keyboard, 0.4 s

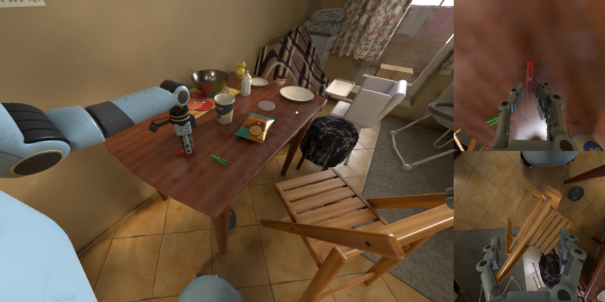R 472 287 112, -4 100 2, -76 -4 65, 99. L -152 444 455, 1 100 0, -30 0 95, 14. Camera 464, 0 71 71, 100 0 0

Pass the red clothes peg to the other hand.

R> a2 r8 w43 i5 e3 j12 x11 L> d34 r38 s18 k7 q4 l2 x14
